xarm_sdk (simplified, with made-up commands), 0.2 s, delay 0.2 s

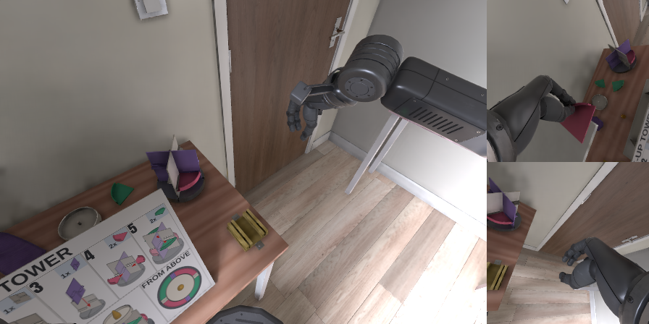R 497 -71 320, 0 -1 -100, 88 47 0, 21, tips 15 29 125, 24 65 125, 6 65 126, -10 41 66, -21 40 59. L 208 486 479, -2 13 -99, -98 -17 0, 0, tips 16 -39 124, 24 -51 126, 7 -53 125, -10 -43 55, -22 -42 51. Base. Head 7 48. Camera 71 12 671, 66 8 -75, 13 -99 0
right.set_servo_cartesian([496.7, -71.5, 319.8, -179.8, 0.6, 118.3])
right.set_gripper_position(187)
right.move_thumb(15.1, 28.7, 124.7)
right.move_index(23.8, 65.0, 125.3)
right.move_middle(6.5, 64.6, 125.6)
right.move_ring(-9.8, 40.6, 65.6)
right.move_little(-21.5, 39.6, 59.2)
left.set_servo_cartesian([208.2, 485.8, 478.6, -180.0, 7.7, -80.0])
left.set_gripper_position(0)
left.move_thumb(15.6, -39.5, 124.3)
left.move_index(24.0, -50.5, 125.7)
left.move_middle(6.7, -53.1, 125.0)
left.move_ring(-10.0, -43.3, 55.4)
left.move_little(-21.8, -41.5, 50.8)
base.move(0.0, 0.0, 0.0)
head.move(7.2, 48.1)

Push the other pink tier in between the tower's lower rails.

right.set_servo_cartesian([491.9, -48.5, 297.5, -181.4, 0.1, 121.0])
right.set_gripper_position(82)
right.move_thumb(15.1, 34.7, 124.7)
right.move_index(23.8, 60.0, 125.3)
right.move_middle(6.5, 58.6, 125.6)
right.move_ring(-9.8, 40.5, 64.8)
right.move_little(-21.2, 39.5, 58.6)
left.set_servo_cartesian([241.2, 476.2, 475.9, -179.9, 7.6, -77.2])
left.move_thumb(20.1, -56.0, 118.2)
left.move_index(23.2, -48.1, 124.5)
left.move_middle(5.7, -47.4, 121.7)
left.move_ring(-10.1, -43.6, 55.2)
left.move_little(-21.4, -41.5, 50.8)
